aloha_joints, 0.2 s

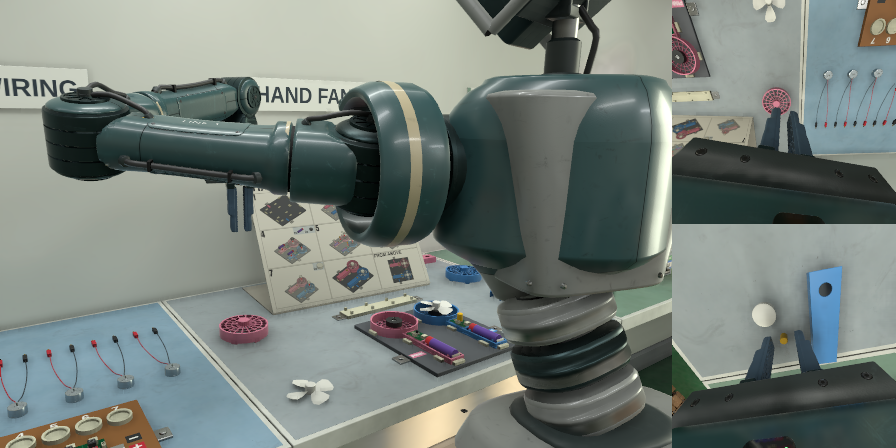R joints 93 61 -118 98 -92 64 -69, 445 -345 21, 0 0 -100, 96 27 0, 30. L joints 107 73 -93 117 100 -99 44, 380 328 232, 1 0 -100, 0 100 0, 12. Torso joints 385. Base. Camera -486 440 417, 93 -30 -21, -31 -95 1
[1.859, 1.281, -1.626, 2.044, 1.741, -1.725, 0.772, 0.11, 1.625, 1.061, -2.064, 1.702, -1.604, 1.125, -1.203, 0.27, 0.385, 0.000, 0.000, 0.000]

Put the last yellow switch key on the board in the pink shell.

[1.859, 1.282, -1.626, 2.045, 1.741, -1.724, 0.772, 0.11, 1.616, 1.060, -2.065, 1.699, -1.609, 1.116, -1.202, 0.27, 0.385, 0.000, 0.000, 0.000]
